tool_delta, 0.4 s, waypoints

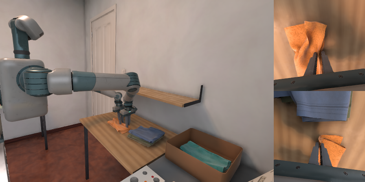R -59 526 1106, 0 99 16, -77 10 -63, 7. L -124 539 1196, 15 99 -7, 77 -8 64, 17. Base. Camera 564, 1 19 98, 100 -4 0

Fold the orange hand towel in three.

R502500500500501500499 L522499498500503500499 B500500500
